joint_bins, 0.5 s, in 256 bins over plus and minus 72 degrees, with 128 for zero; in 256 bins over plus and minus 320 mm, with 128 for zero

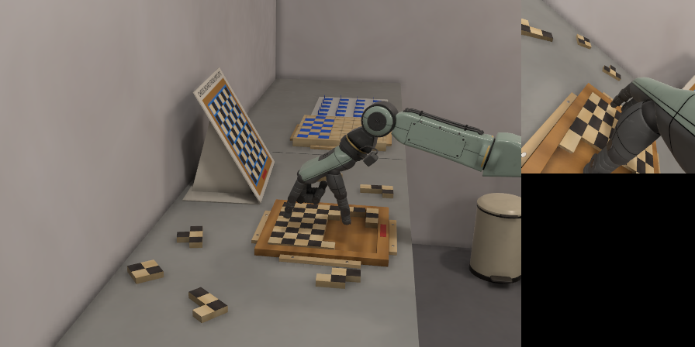R joints -19 1 101 6 -65 -12, 553 197 75, 3 -2 -100, 87 49 2, 79, tips 21 -11 148, 20 123 149, 8 53 89, -13 48 79. Torso joints 826. Base. Camera -225 1291 660, 61 -71 -34, -76 -65 0

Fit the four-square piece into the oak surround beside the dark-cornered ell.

121 127 129 120 129 141 140 128 133 128 128 123 129 128 128 128 128 128 128 128 128 128 128
